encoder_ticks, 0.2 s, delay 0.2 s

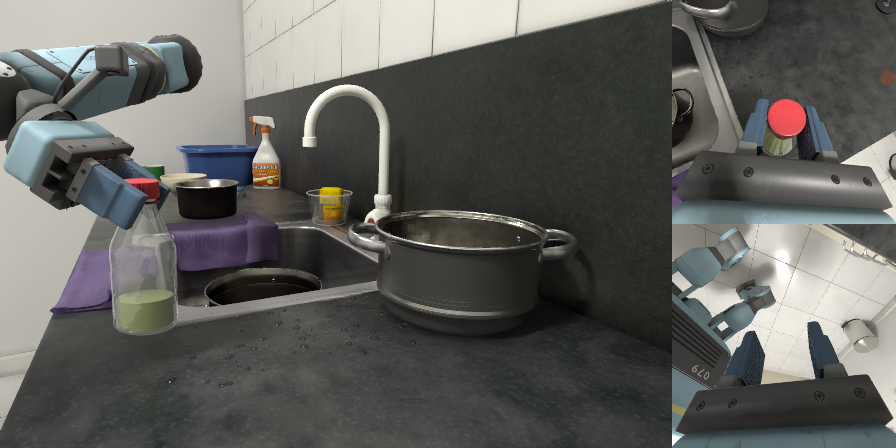R joints 129 14 -97 102 -53 86 8, 432 25 512, 0 0 -100, 97 -24 0, 50. L joints 101 39 -106 118 36 -86 -79, 624 192 322, 80 21 -56, 25 -97 -1, 34. Torso joints 269. Camera 953 -130 395, -35 91 -22, 93 36 0
3516,2212,939,3209,1450,3022,2134,50,3193,2490,839,3395,2462,1074,1152,34,269

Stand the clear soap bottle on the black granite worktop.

3516,2212,939,3210,1450,3022,2135,50,3186,2478,839,3390,2458,1070,1158,29,269
